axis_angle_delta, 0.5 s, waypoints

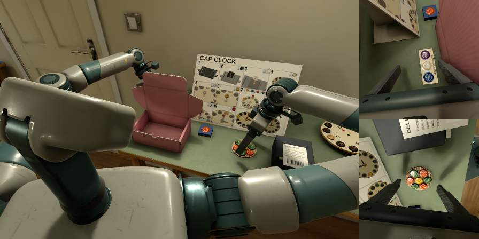R 403 -430 49, 18 19 -97, -73 69 0, 113. L 682 -122 49, -20 -42 -88, -91 42 0, 116. Base. Camera -126 -145 644, 76 -4 -65, -9 -100 -4

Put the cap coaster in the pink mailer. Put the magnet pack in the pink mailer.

right position: 0.2 -0.1 -3.3; rotation: 0.05 0.06 1.00 0.5
left position: -0.2 0.0 -3.3; rotation: -0.58 -0.33 -0.75 0.7
